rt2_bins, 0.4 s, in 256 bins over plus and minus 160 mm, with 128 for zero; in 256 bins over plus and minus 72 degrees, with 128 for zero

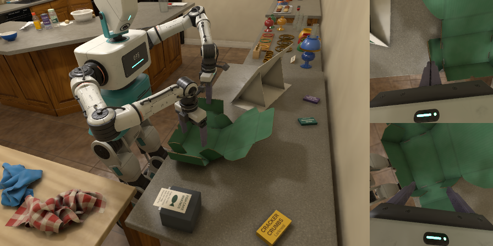R 463 -152 124, 0 16 -99, 90 -43 -7, 105. L 442 133 129, 0 0 -100, 4 -100 0, 2. Base. Camera 762 -895 781, -33 74 -59, 93 37 -7

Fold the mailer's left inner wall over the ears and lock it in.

0 131 109 134 124 120 173 4 128 128 128 128 128 128 255 128 128 128
